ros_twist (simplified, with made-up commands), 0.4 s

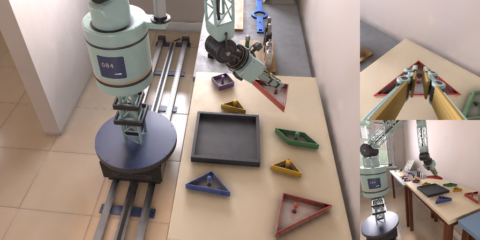R 246 723 120, -35 65 -67, 88 48 1, 14. Camera 1414 556 1015, -71 -14 -69, -16 99 -4

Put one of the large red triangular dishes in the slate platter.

twist: {linear: {x: 0.155, y: -0.176, z: 0.002}, angular: {x: 0.01, y: 0.00, z: -0.45}}
gripper: {position: 0.000}
